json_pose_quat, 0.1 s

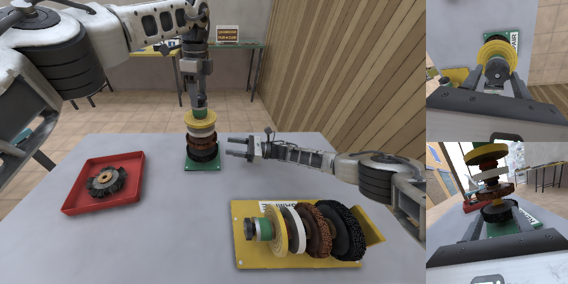R 558 -67 104, 18 98 1, 98 -18 0, 63. L 577 47 300, 0 0 -100, 95 -31 0, 61. Base. Head 0 42. Camera 124 0 512, 75 0 -67, 0 -100 0
{"right": {"position": [0.558, -0.067, 0.104], "rotation": [0.455, -0.542, -0.451, -0.544], "gripper": 0.063}, "left": {"position": [0.577, 0.047, 0.300], "rotation": [0.001, -0.808, -0.589, 0.002], "gripper": 0.061}, "base": [0.000, 0.000, 0.000], "head": [0.001, 0.729]}

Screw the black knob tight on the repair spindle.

{"left": {"rotation": [0.000, -0.632, -0.775, 0.002]}}
